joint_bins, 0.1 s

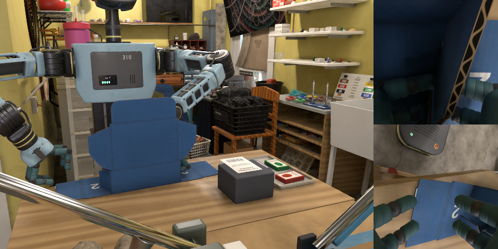R joints 91 63 -112 94 -56 67 89, 432 -238 923, -19 50 -85, -26 80 53, 43, tips 19 -30 114, 19 30 114, -19 29 114, -19 -30 114. L joints 90 27 -115 93 -91 66 158, 462 94 871, 0 0 -100, -3 100 0, 0, tips 19 7 105, 19 -6 105, -19 -6 105, -19 6 105. Torso joints 740. Base. Camera 1384 -198 1290, -91 34 -24, 36 93 -1

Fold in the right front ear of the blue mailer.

138 125 126 140 110 124 158 166 128 127 129 128 128 128 128 128 128 128 128 128 128 128 128 128 128 128 128 0 128 128 128 128 128 128 128 128 128 128 128 128 128 128 128 128
